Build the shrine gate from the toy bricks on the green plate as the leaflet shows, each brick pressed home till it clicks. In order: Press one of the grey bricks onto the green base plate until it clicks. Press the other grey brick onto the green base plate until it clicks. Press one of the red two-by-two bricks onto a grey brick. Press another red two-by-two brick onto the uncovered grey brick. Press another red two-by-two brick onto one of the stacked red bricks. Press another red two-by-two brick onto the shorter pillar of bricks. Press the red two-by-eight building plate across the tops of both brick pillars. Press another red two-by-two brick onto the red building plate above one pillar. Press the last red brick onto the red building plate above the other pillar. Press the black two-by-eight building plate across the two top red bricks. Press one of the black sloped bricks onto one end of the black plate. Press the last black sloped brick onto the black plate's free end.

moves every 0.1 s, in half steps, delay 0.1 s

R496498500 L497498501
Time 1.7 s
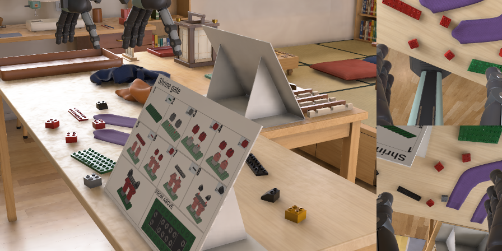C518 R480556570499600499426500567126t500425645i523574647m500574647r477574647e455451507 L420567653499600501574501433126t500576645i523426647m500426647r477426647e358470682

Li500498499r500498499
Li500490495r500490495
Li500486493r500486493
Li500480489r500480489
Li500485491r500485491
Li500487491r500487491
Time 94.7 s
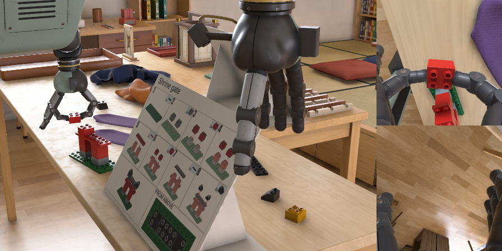C518 R522552402501600500542500591126t500425645i523574647m500574647r477574647e463444371 L420615614500600500595500530026t500523628i523421645m500480630r477412641e362497623

L559452400499480502500e570516531
L559460397499478502500e599518535
L559468400499478502500
L549496408497478501500
L540524431498478499500
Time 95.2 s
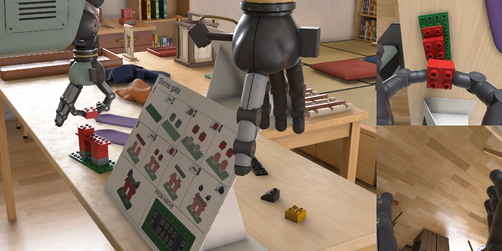C518 R522552402501600500542500591126t500425645i523574647m500574647r477574647e463445371 L437605587500600500588500548026t500523628i523421645m500480630r477412641e384502631

L522538459499478502500
L506538483499480502500
L499528494498486499500
L497518498498492499500
L500512500
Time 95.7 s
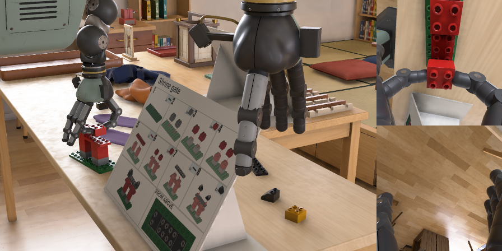C518 R522552402501600500542500591126t500425645i523574647m500574647r477574647e463444371 L441613579499600499578501562026t500523628i523421645m500480630r477412641e400510631

L500506500501498498500
L500502500
L498500499
hold
hold
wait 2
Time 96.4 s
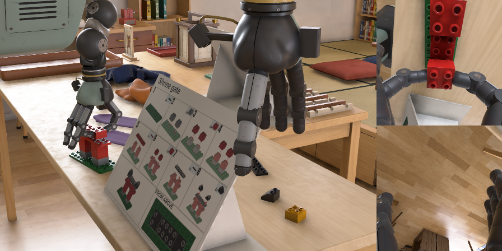C518 R522552402500600500542500591126t500425645i523574647m500574647r477574647e463444371 L442615579500600500578500563026t500523628i523421645m500480630r477412641e400511631

L497498501
hold
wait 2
L500504500
L502508501499500502500
L499506502
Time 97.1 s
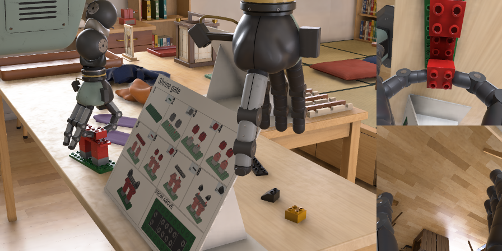C518 R522552402501600500542500591126t500425645i523574647m500574647r477574647e463444371 L442616580500600500578501563026t500523628i523421645m500480630r477412641e399511631

L497504501
L497504501
L498504499
L498506499
L498512499
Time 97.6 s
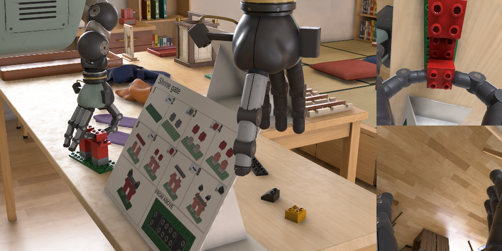C518 R522552402501600500542500591126t500425645i523574647m500574647r477574647e463444371 L442617580499600499578501563026t500523628i523421645m500480630r477412641e400512631

L497516501
L497516501
hold
hold
L497504501t500491497m500515494
L497498501t500497499m500506498r500499500
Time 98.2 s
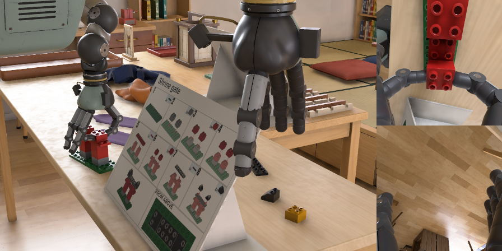C518 R522553402500600500542500591126t500425645i523574647m500574647r477574647e463444371 L442618580499600499578501563026t500523627i523421645m500480629r477412641e400512631

L497498501t500501500m500501500
L498498499m500499500
Lt500501500
L498498499t500501500m500499500r500501501
Lt500503500m500498500r500502502
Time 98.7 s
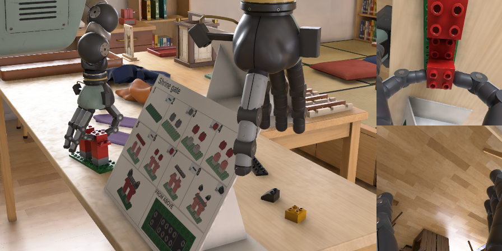C518 R522552402501600500542500591126t500425645i523574647m500574647r477574647e463444371 L442617580499600499578501563029t500525628i523421645m500478630r477412640e400512631

Lt500508502i500492496m500492500r500496497
L497498501t500509501i500486492m500491500r500492494
Lt500505501i500486492m500494501
Li500488492r500490492
L498498499i500490493r500492493
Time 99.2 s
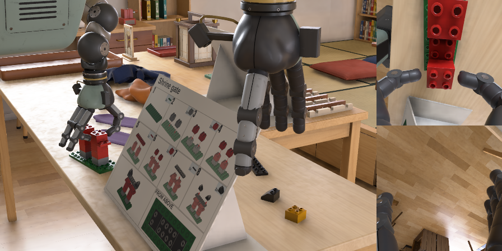C518 R522552402501600500542500591126t500425645i523574647m500574647r477574647e463444371 L442617580499600499578501563045t500533629i523408638m500470630r477405636e400512631

L498492499i500495496r500493495
L500484500i500496497
L503474499500502500500i500495496
L507466500501506498500r500499499
L526462500501510498500e525478506
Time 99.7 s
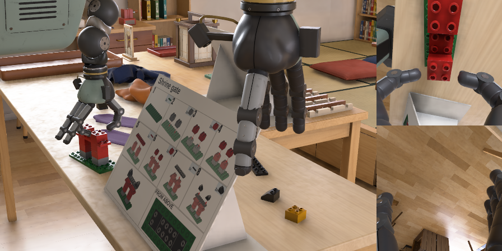C518 R522552402501600500542500591126t500425645i523574647m500574647r477574647e463444371 L442613580499600499578501562045t500533629i523400631m500470631r477398630e400511631

L548462500500512500500
L577480499500512500500
L598500499500514500500
L605512499500514500500
L610516499500514500500
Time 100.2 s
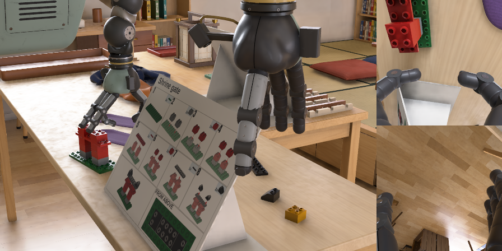C518 R522552402500600500542500591126t500425645i523574647m500574647r477574647e463444371 L462608580499600499585501552045t500533629i523398629m500470631r477398629e414508631

L604518498500514500500
L605520499501514498500e584506469
L607520500501514498500e582504465
L607520500501514498500e582506458
L605520499501514498500
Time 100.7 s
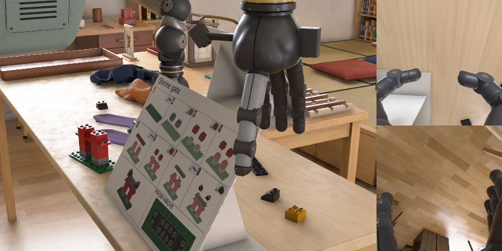C518 R522552402501600500542500591126t500425645i523574647m500574647r477574647e463444371 L492614580499600500591501541045t500533629i523398629m500470631r477398629e439511623

L605518499501514498500
L607518500499514497500
L604520500499514497500
L604520500501514498500
L599518502501512498500
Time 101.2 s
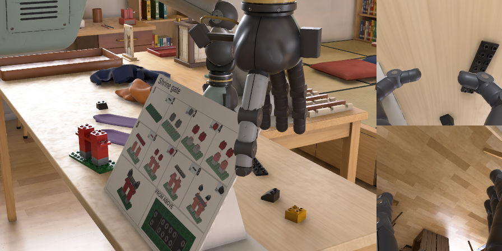C518 R522553402500600500542500591126t500425645i523574647m500574647r477574647e463444371 L522620580499600499596501528045t500533629i523398629m500470631r477398629e460513607

L580514501501512498500
L556510502501512498500
L534506503502508497500
L519502503501504498500
L509500501501502498500
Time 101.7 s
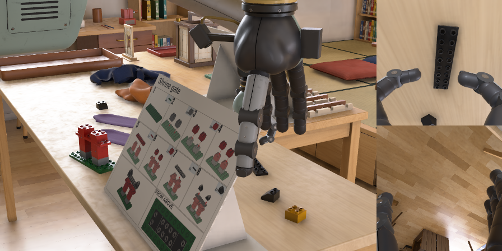C518 R522553402500600500542500591126t500425645i523574647m500574647r477574647e463444371 L540623581499600500598501518045t500533629i523398629m500470631r477398629e474516588

hold
hold
hold
L498512496
L500526493
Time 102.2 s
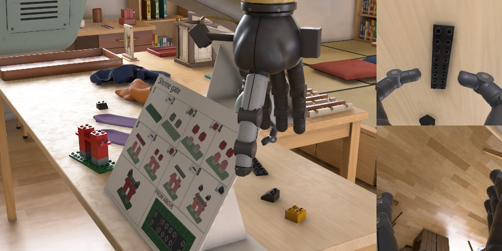C518 R522552402500600500542500591126t500425645i523574647m500574647r477574647e463444371 L541623581500600500598500518045t500533629i523398629m500470631r477398629e476516586

L501534491
L502538489t500497500m500502500
L498538492t500496500
L499532494t500494499i500502502m500506498r500503503
L498524499t500496500i500500499m500502500r500499500
